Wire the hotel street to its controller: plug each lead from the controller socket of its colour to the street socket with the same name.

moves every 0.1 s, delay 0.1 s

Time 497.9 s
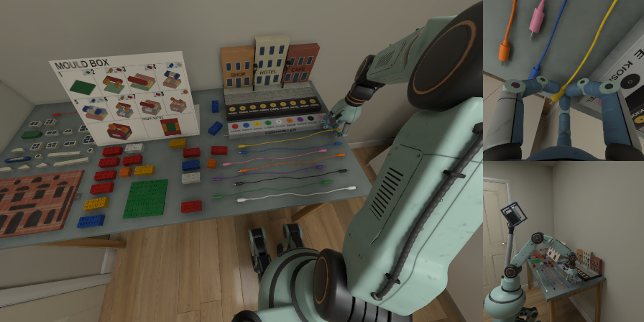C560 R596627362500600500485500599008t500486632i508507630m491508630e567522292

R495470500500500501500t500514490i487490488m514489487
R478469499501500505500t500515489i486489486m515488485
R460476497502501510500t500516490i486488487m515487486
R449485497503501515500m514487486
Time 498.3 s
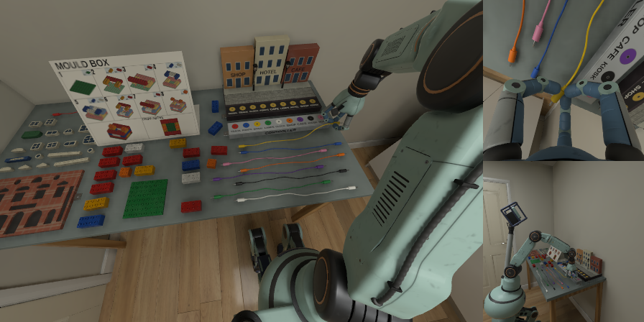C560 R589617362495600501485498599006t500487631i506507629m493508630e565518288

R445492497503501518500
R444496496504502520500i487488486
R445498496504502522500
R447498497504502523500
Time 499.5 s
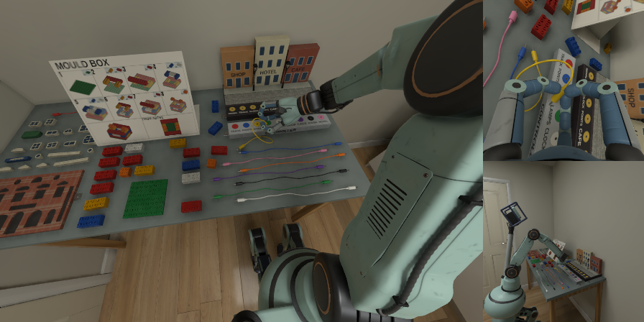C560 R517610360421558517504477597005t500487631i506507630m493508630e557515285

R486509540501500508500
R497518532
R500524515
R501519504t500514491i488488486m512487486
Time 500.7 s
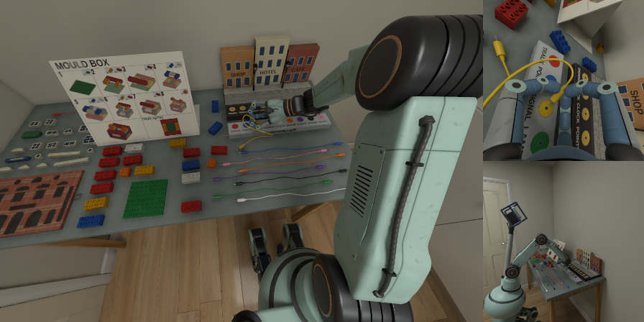C560 R510620372415550518507476597005t500487632i506507630m493508630e556527300

Ri492489490m508488491
hold
hold
hold
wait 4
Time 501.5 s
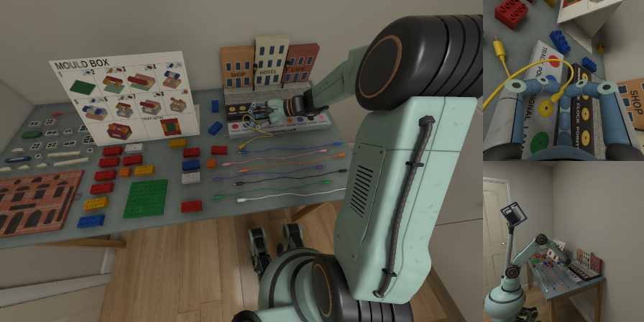C560 R510620372415550518507476597005t500486632i506506630m493507631e556527300

hold
hold
Rt500513492i491491491m511491490
hold
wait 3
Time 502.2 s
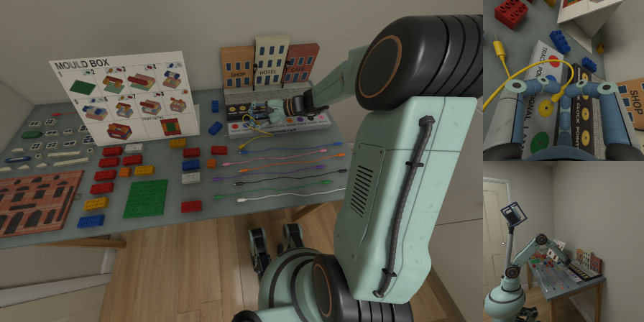C560 R510620372415550518507476597006t500487632i506507630m493508631e556527300

hold
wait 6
R503501499
R505501498
R504502499
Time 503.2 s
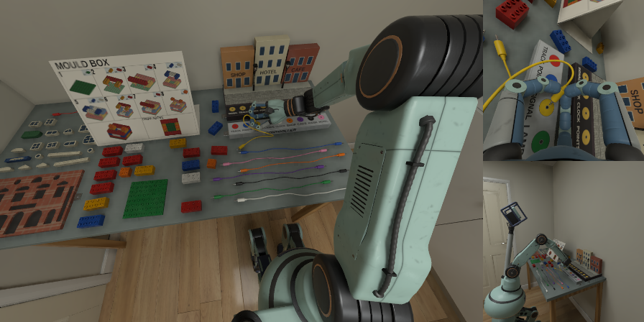C560 R511620372415550518507476597006t500487632i506507630m493508631e556527300

R501502501
R500503502
R500503501
R501503500
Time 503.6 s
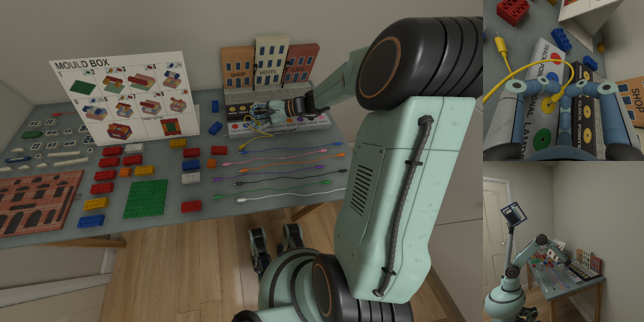C560 R512621372415550518507476597006t500487632i506507630m493508631e557528301

R502503500
hold
hold
hold
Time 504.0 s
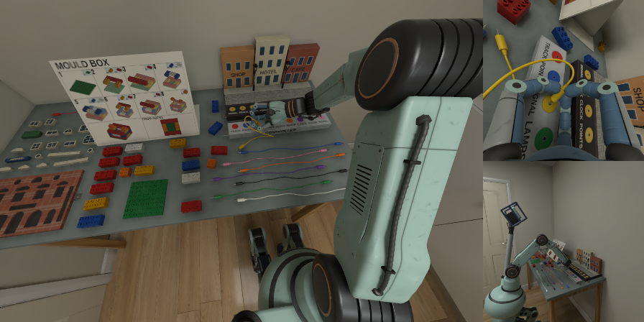C560 R512622372415550518507476597006t500487632i506507630m493508631e557528301

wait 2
R503501501498501499500t500511494i492492493m509491492
R506502501497502498500t500510494i494493494m507492493
R508502501496502497500
R508502501495502496500
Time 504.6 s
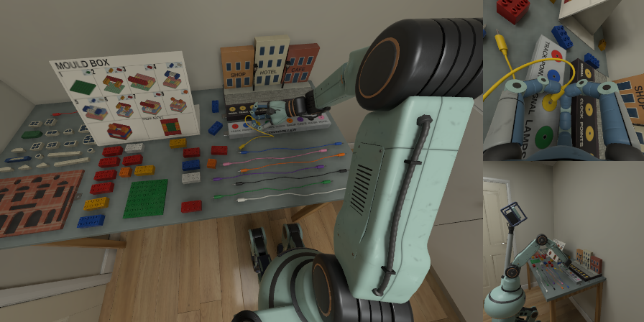C560 R513622373416551518508478597006t500487632i506507631m494508631e557528301

R509503501494503495500t500511494i492492493m508491492
R509503501494503493500
R508503500494503490500
R505503501494503489500
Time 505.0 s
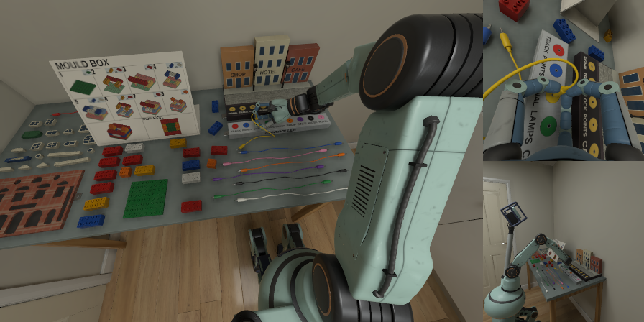C560 R516622373421558517511486598007t500486633i507508631m495509631e557526299

R503502501495502488500
R501503500497500488500
R500503500498499490500m506491493
R500503501499500492500
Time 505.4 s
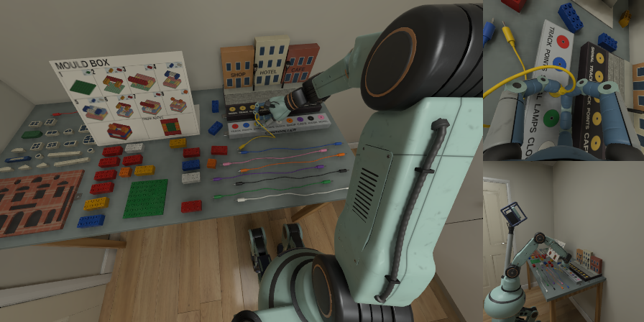C560 R518623373432572515511491599006t500486634i507507631m495509631e555524297

R501503501
R501503500500500498500
hold
hold
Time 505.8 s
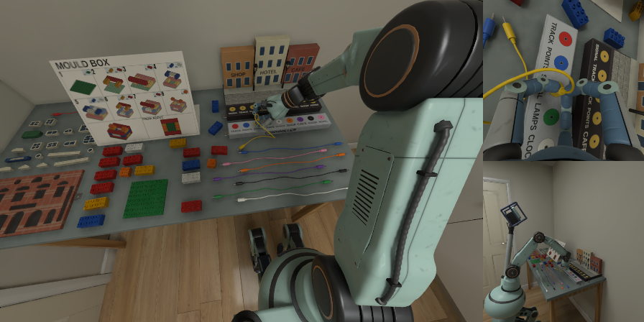C560 R517623373437576514511491599006t500486634i507507630m495509631e554523295

R502501501t500506496i496496497m503495497
R501501501500500499500t500500499i499500500m501500500
R501500500499500496500t500498500i502501500m498501500
R500500500498500491500t500496500i504502500m496502500
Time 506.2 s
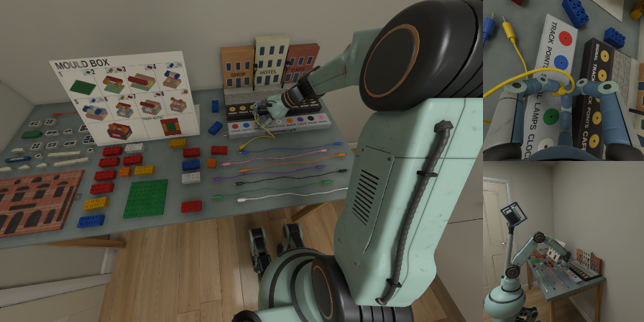C560 R518623373437577514511491599007t500485634i507507631m495509631e553523295

R499499499496499482500t500496500i504502500m495502500
R497496499493499473500
R497494500493500467500t500499499i502501500m497502500
R497493501493500465500t500501499i502500501m496500501
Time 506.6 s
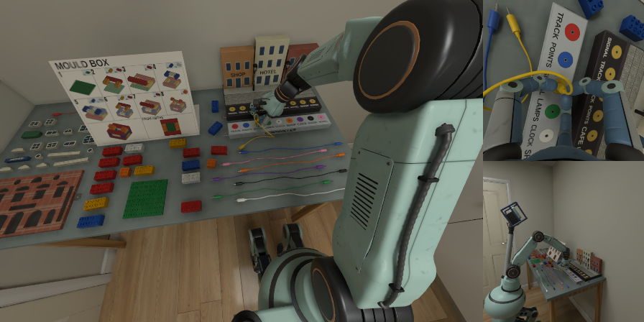C560 R518623372458590508508495600015t500481634i511509631m491511631e549521293

R498493501495500472500t500502499i503500501m496498501
R499495501497500481500m496498501
R500498500498500490500t500501499i502500501
hold
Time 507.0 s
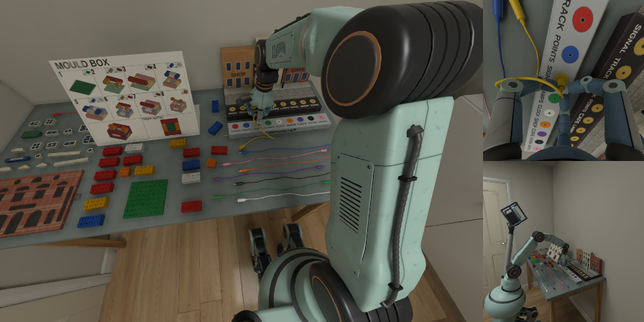C560 R518621372497600501507499600017t500482633i514509631m487509632e541524295

Rm499499501
R500500499
hold
hold
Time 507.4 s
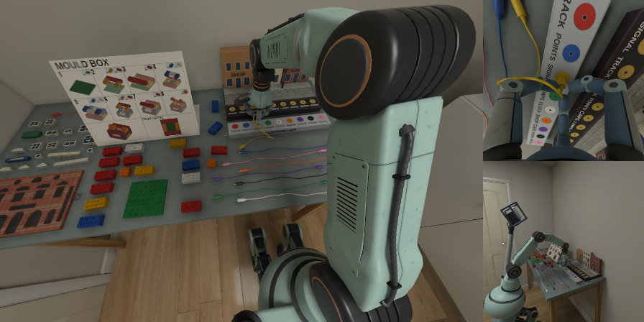C560 R518621372500600500507500600018t500483632i514509632m485509633e540524295

hold
Rt500505500i496497500m505497499
hold
Rt500505500m505497500
Rt500504500i496498500m504498500
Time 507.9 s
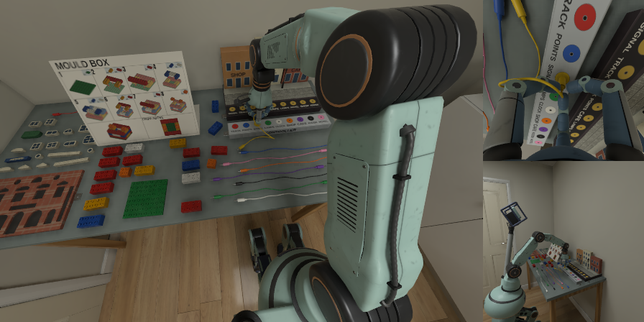C560 R518621372500600500507500600010t500487632i511507632m489506632e540524295

Rt500504500i496498500m504498500
Rt500504500i496498500m504498500
Rt500499500i496498500m504498500
R500501500i496498500m500500499
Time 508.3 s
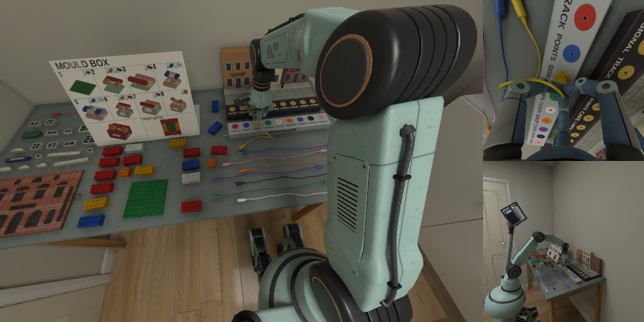C560 R518621372500600500507500600002t500490633i507504632m492505633e540524295

Ri496497500m499500499
Rt500508495i492495493m510494492
Rt500514491i486492486m517490486
Rt500515489i484491483m519489483
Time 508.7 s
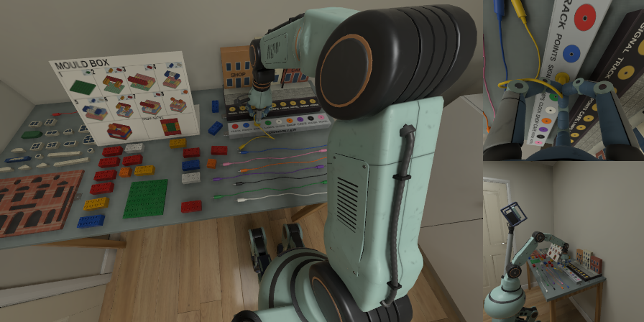C560 R518621372500600500507500600001t500489632i505503633m492504632e540524295

Rt500516489i483490482m520489482
R499501500t500515489i483491483m519489483
R499503500i483490482m520488482
R500504500t500517487i481489479m522487479
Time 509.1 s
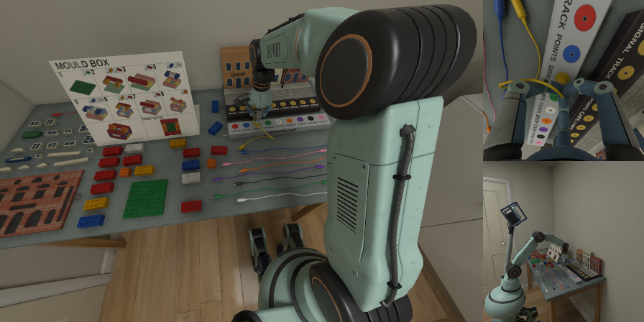C560 R518621372500600500507500600000t500490633i505503633m493505633e540524295

R500507500t500519485i479488476m524486476
R500510500t500520484i478487474m525485474
R500512500
R500515500
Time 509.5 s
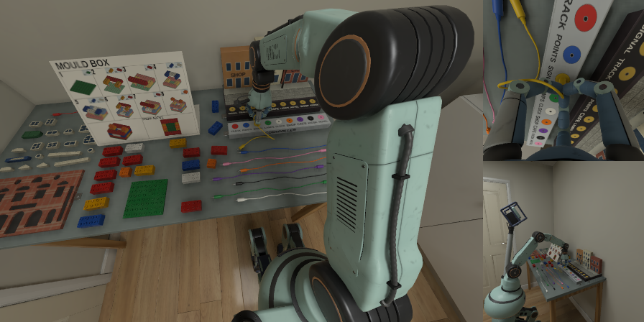C560 R518622372500600500507500600001t500491632i506503633m493505632e539524296

R500517500
R500518500
hold
hold
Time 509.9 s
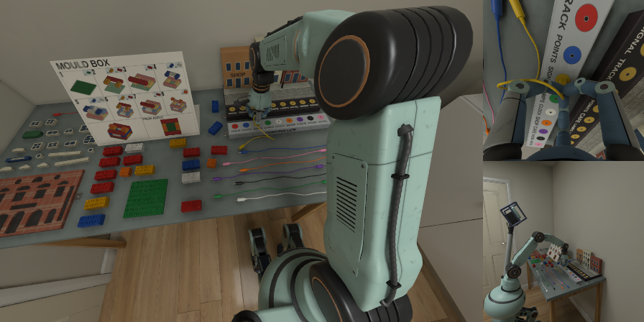C560 R518622373500600501507499600001t500491631i506504631m492505633e539524296

R500517501t500519486i477486477
hold
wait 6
R500508501
R500500501
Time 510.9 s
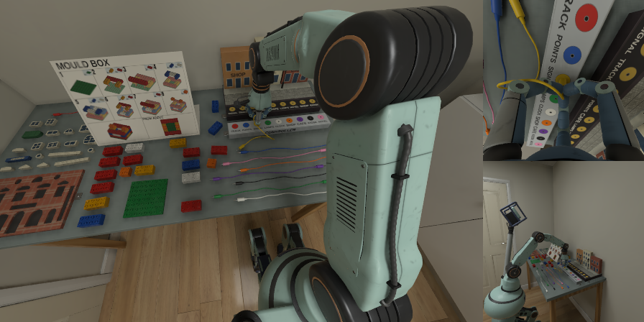C560 R518622372500600501507499600001t500491631i506504631m492505633e539524296

R500499501
hold
hold
Rt500516487i480488480m523487477
Rt500515488i482489481m521488479
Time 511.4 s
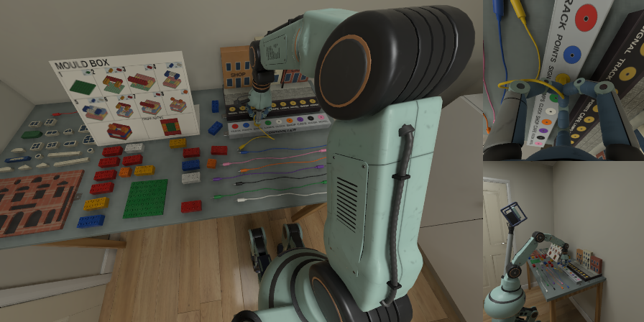C560 R518621372500600500507500600001t500491633i506504633m492505634e540524295

Rt500513490i484490484m519489482
Rt500503495i495497492m507496490
Rt500490500i509505498m493504497
Rt500487500i514508500m488507499
Rt500486501i516509503m486508501
Rt500493501i509505503m492505502
Rt500498500i503502501
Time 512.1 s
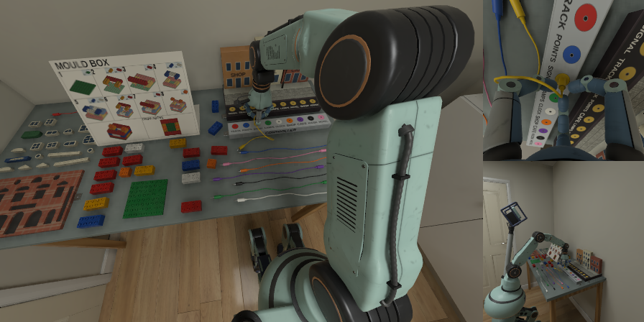C560 R518622372500600500507500600024t500479632i517510632m483510632e540524295

hold
Rt500501500
R500499500
R500497500
R500495500
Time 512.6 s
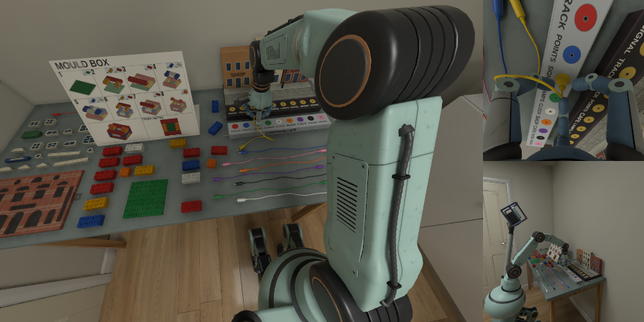C560 R518621372500600500507500600030t500477633i520512633m480512633e540524295

R500490500
R500482500
R500476500
R500472500
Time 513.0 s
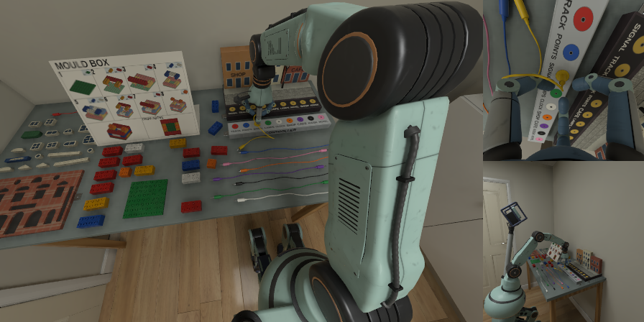C560 R518617372500600500507500600030t500477633i520512633m480512633e540523294

R500474500
R500482500
R500489500
hold
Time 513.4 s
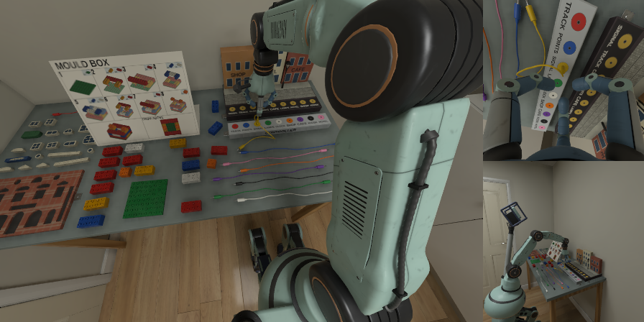C560 R518606372500600500507500600030t500477633i520512633m480512633e541521291

hold
hold
hold
R518500495i499499500m501499500
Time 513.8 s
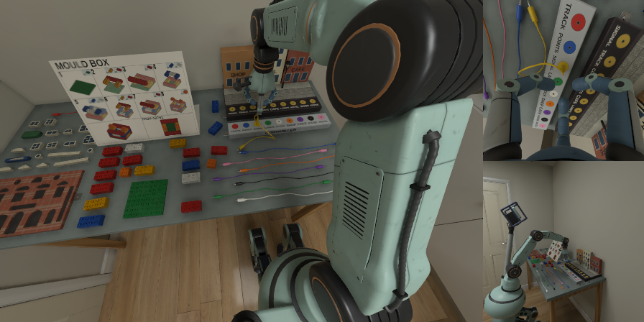C560 R518605372500600500507500600030t500477633i520512633m480512633e541521291

R538500490500498500500t500505497i493496496m507496496
R552500487500497500500t500503500i497498500m503498500
R555500486500497500500t500507497i491495495m509495495
R555500486500496500500t500498501i501501501m499500501
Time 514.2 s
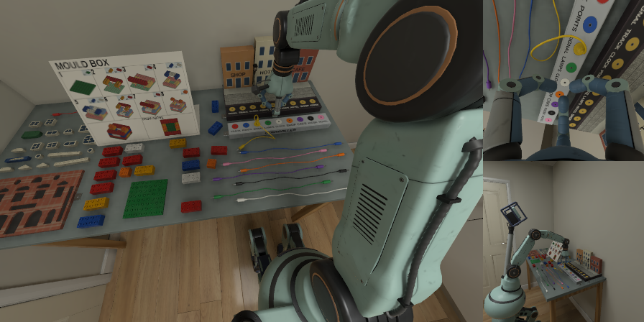C560 R535605368500600500504500600021t500481632i516509631m484509631e546517287

R555500486500495500500t500499501i502501502m498501502
R556500485500495499500m496502503
R557500485500495499500
R557500486499495499500
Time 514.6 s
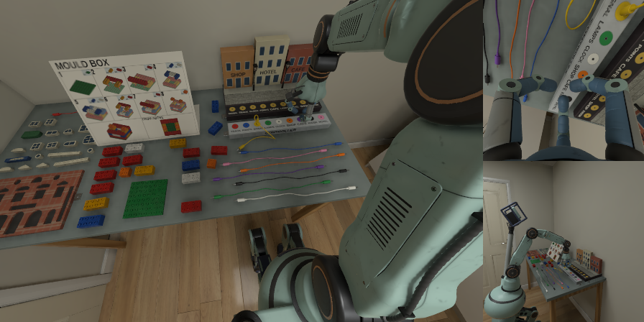C560 R559605361500600501497499600022t500480632i516510632m484510632e553512281

R556502486499496500500
R555504486500496500500
R554508486500496499500
R547518488500497499500
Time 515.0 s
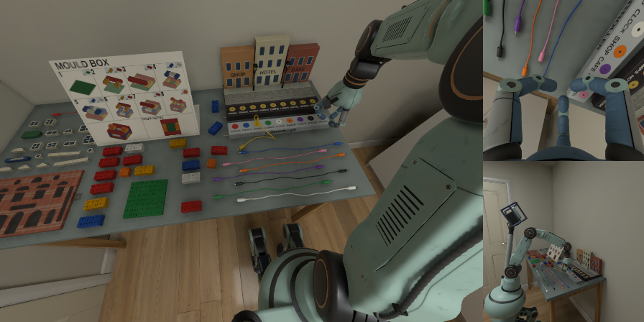C560 R583607355499600500490500600023t500480632i517510633m483510633e559511278

R540529490500497499500
R529530492
R519525495500499499500
R509518497
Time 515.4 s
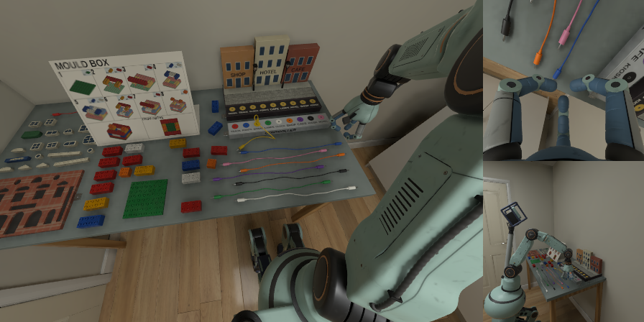C560 R599618351499600500487500599023t500480632i517510633m483510633e565514282

R502512499
R500507500
R500505500
hold
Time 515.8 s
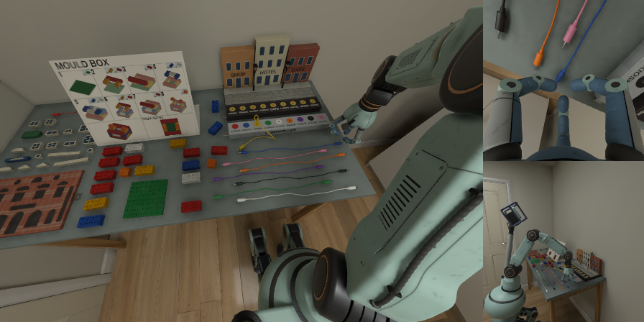C560 R601623351500600500486500599023t500480632i517510633m483510633e566515284

hold
hold
R499507500
R499515500500501500500
R499518500
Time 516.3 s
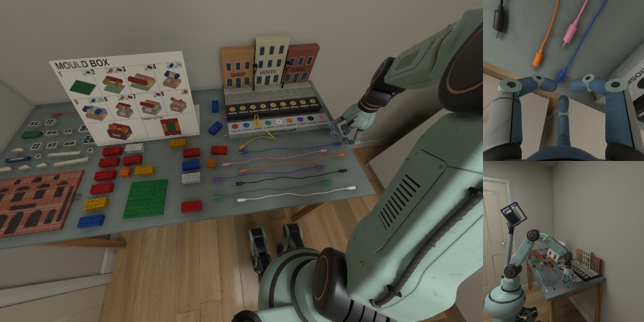C560 R600624351500600500486500599023t500480632i517510633m483510633e567516285

R499517501500501500500
R499516500500501500500
R500516500
R500513500
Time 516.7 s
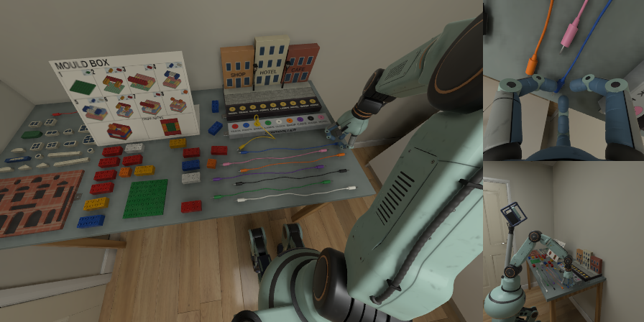C560 R600632351500600500488500599023t500480632i517510633m483510633e568518288

R500510500
hold
R500502499
hold
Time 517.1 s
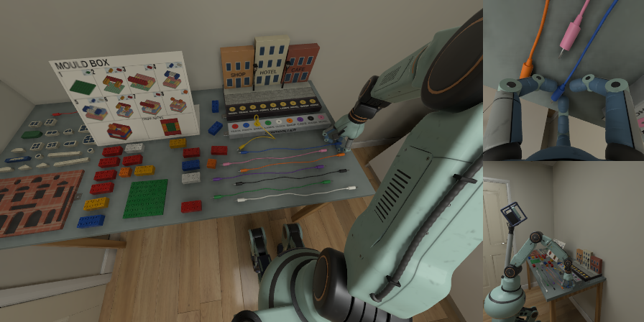C560 R600636351500600500488500599022t500481632i517510632m483510632e569520290

hold
Rt500505500i496498500m504498500
R500501500
Ri496498500
Rt500499500i500499500m500499500
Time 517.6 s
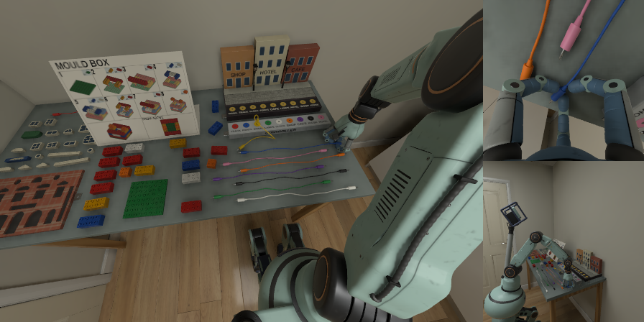C560 R600636351500600500488500599016t500485632i514508632m486508632e569520290

Rt500502499i497498498m503498498
Rt500504498i495496497m506496497
Rt500505497i494496496m507496496
hold
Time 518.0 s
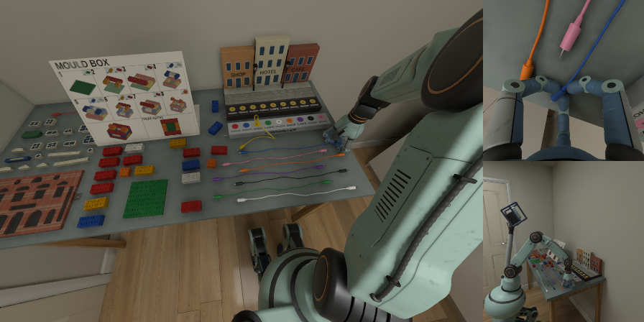C560 R600636351500600500488500599012t500485632i512507631m488507631e569520290

R501499500t500505498i495497497
R501495500
R500490500
R500487500
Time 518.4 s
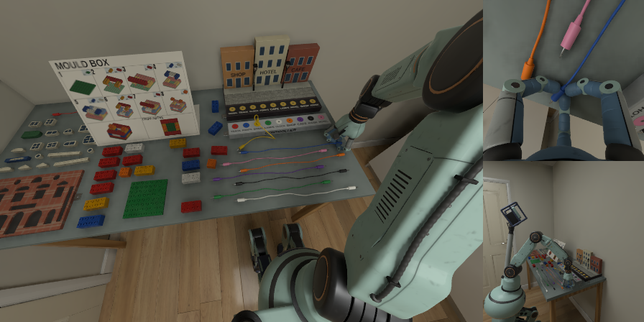C560 R600634351500600500488500599009t500485632i508507630m491508630e569519289

R500486500
R500484500
R500487500
hold
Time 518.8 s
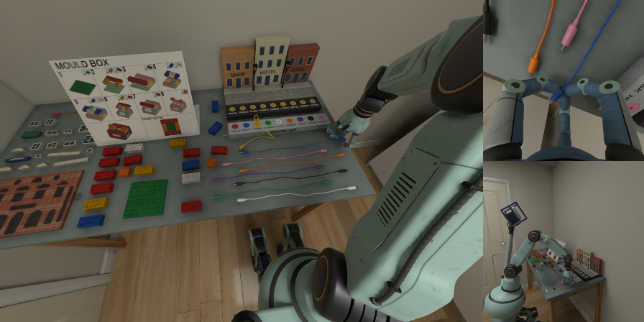C560 R600628351500600500488500599009t500485632i508507630m491508630e567517286

hold
R500500500
hold
R500490500t500509495i493494495m508493494
R499473500t500514490i487490488m514489487
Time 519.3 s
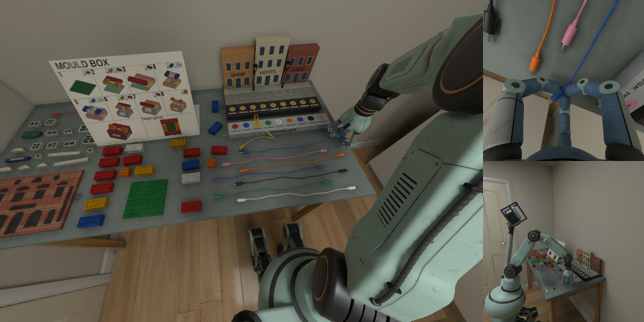C560 R600627351500600500488500599009t500485632i508507630m491508630e567517286

R492460500499499502500t500515489i486489487m515488486
R480453500497497505500t500516489i487489487m515487486
R465461501495494509500t500516490m514487486
R450478501494492513500
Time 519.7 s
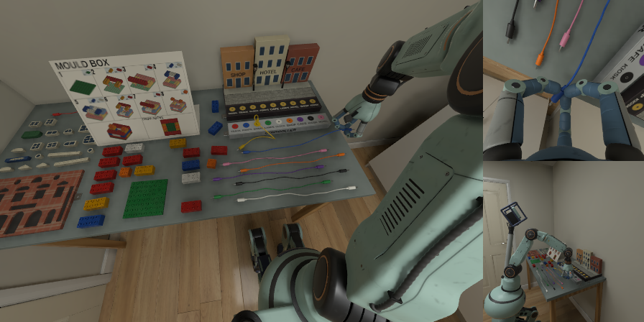C560 R596612351497600498486501599005t500487631i506507629m493508630e564513280

R440491501494490516500i486488486
R436496501494489518500
R436497501494488519500
R437498501494488521500
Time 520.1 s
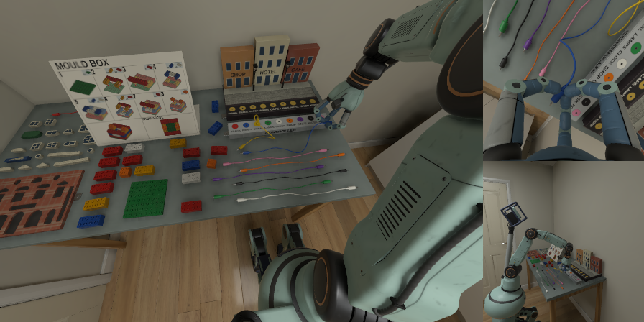C560 R571605351477597488472505596005t500487631i506507630m493508630e561513281

R437499501494488523500
R437499501495489523500
R436499501496489523500
R436499501497490523500
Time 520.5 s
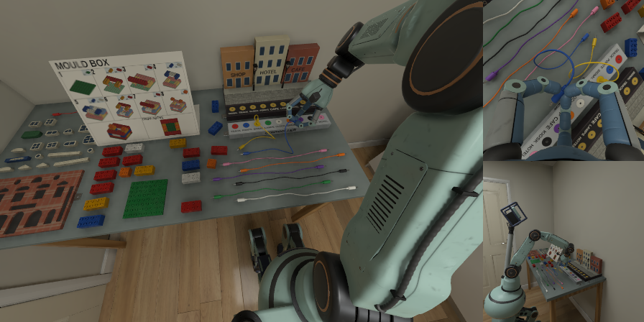C560 R544604350453584475454501589005t500487631i506507630m493508630e558517288

R437500501498491523500m514486485
R437500501499493522500
R439500509499494520500
R447500522500495517500
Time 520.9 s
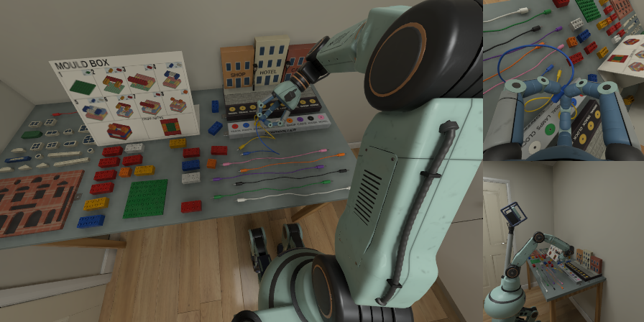C560 R516602350433565464444487582005t500487631i506507630m494508630e554523295

R463509531500497513500
R483525536500498509500
R498535528500500505500i486487484m513485484
R501538515
